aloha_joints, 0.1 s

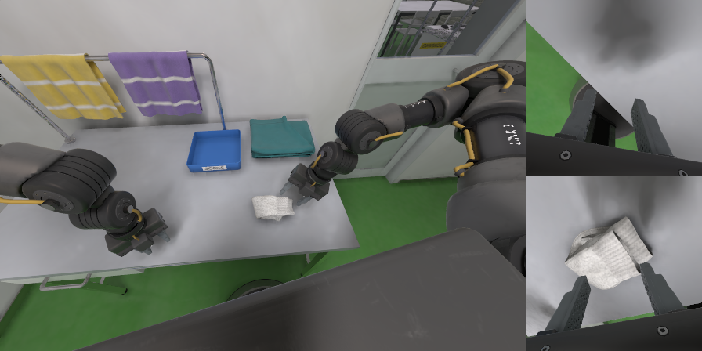R joints 98 49 -115 137 -47 -14 28, 394 -190 890, 12 41 -90, -60 -70 -39, 58. L joints 109 30 -126 141 -61 -9 40, 350 233 885, 0 1 -100, 43 -90 -1, 42. Torso joints 709. Base. Head -15 52. Camera 123 -20 1398, 59 -16 -79, -26 -97 0
[1.901, 0.522, -2.199, 2.468, -1.064, -0.156, 0.690, 0.38, 1.717, 0.858, -2.011, 2.385, -0.828, -0.239, 0.494, 0.53, 0.709, 0.000, 0.000, 0.000, -0.261, 0.908]

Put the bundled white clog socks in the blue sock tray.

[1.899, 0.521, -2.200, 2.467, -1.064, -0.158, 0.690, 0.38, 1.753, 0.775, -2.020, 2.387, -0.892, -0.247, 0.751, 0.56, 0.710, 0.000, 0.000, 0.000, -0.261, 0.908]
